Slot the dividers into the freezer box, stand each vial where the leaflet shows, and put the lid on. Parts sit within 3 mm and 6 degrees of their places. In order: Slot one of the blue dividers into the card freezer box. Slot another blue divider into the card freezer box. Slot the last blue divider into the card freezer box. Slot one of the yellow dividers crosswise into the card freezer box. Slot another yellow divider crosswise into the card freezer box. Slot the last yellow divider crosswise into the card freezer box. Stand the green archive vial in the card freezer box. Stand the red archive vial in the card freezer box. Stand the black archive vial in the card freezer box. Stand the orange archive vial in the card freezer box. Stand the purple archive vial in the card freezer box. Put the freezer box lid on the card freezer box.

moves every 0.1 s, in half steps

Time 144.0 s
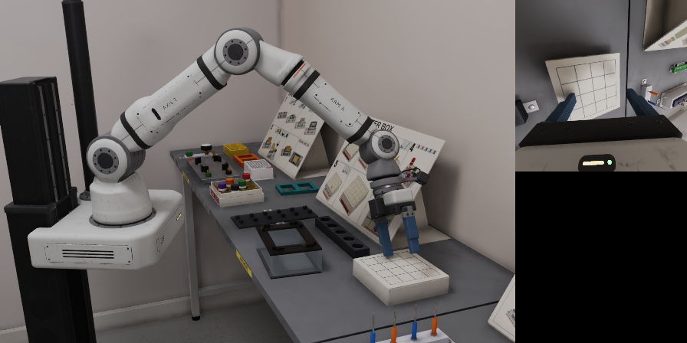C517 R571625499515587454527451417096e488520540

R491484527466500490500
R491484527467500490500
R491488527468500490500
R491490525470500490500
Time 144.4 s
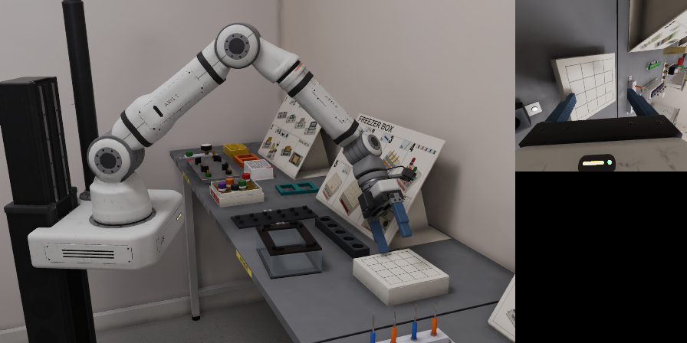C517 R570622505521573435523432431096e487518549

R491492525473500491500
R493494523475500491500
R493496521477500493500
R494498517481500494500
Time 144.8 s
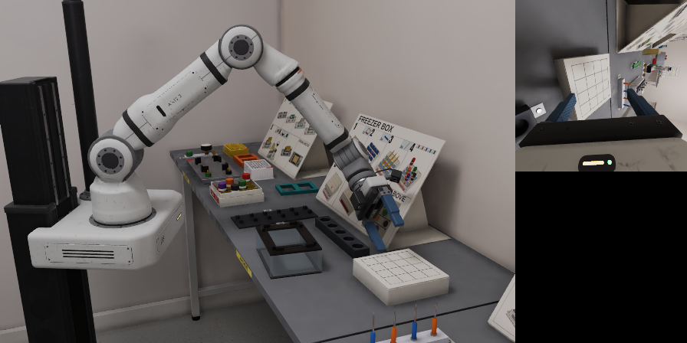C517 R568621510526560424519420443096e489519555

R494498515485500496500
R494496515
R494496519500500500500
R493492523510500503500
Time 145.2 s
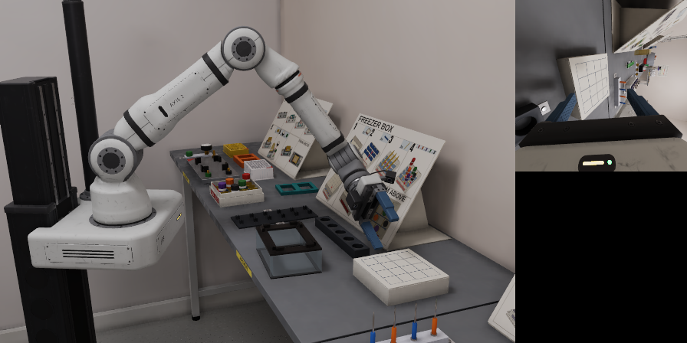C517 R567620514527553420517415450096e489520558

R489492528519500506500
R486490534527500509500
R487488538534500512500
R487488538538502513500
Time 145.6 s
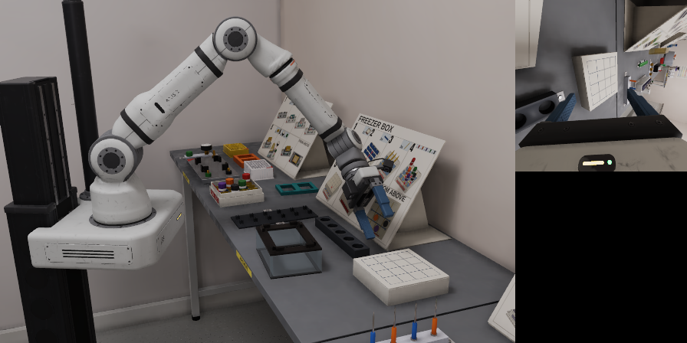C517 R564618521523568431522427436096e484513558

R487488538538502513500
R488490536538500511500
R490490533536500512500
R491488527536500512500
